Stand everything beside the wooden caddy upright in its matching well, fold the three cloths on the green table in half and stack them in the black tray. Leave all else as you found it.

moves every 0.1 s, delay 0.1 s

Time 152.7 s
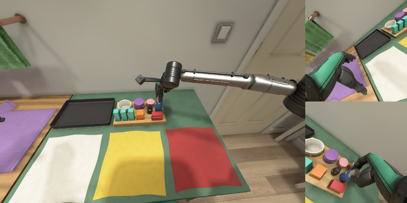C544 R511592351500600502491498600017t516529624i524560625m507562626r490543556l478541551e592536292 L388567283500600500509500400096t515512623i521394624m504394625r487393622l472396602e386538177 E495536

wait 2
R500500500
R500502500500500499500
R500504500500500498500
R500505500
R500505499t503521493i498491497m499489495
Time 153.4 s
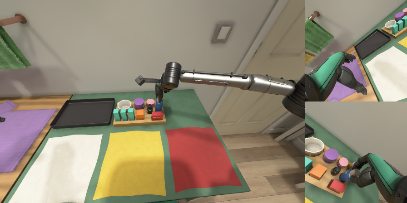C544 R512593352501600502491498600017t516529624i524560625m507562626r490543556l478541551e591537293 L388567283500600500509500400096t515512623i521394624m504394625r487393622l472396602e386538177 E495536

R500506499
R500506499
R500506500
R500505500
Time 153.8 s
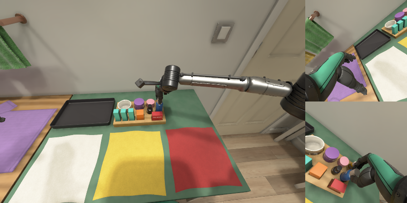C544 R512596351502600502491498600017t517529624i523561625m506562625r490543556l478541551e591538293 L388567283500600500509500400096t515512623i521394624m504394625r487393622l472396602e386538177 E495536

R500505500
R500505500
R500506500
R500506499
